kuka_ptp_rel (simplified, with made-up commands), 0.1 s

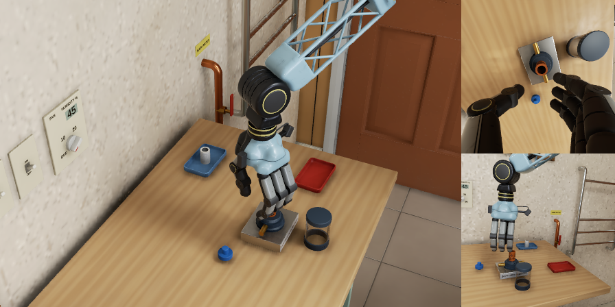R joints 26 47 44 92 -38 56 -106, 787 37 128, 2 0 -100, -73 68 -1, 54, tips 0 -39 176, 30 37 178, 0 38 178, -30 37 178. Torso joints 532. Camera 797 1126 1083, 4 -79 -61, -100 -5 0

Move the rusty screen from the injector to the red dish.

PTP_REL {A1 0.64, A2 -0.42, A3 0.00, A4 0.97, A5 0.03, A6 -0.53, A7 -0.18}
GRIP(53.8)
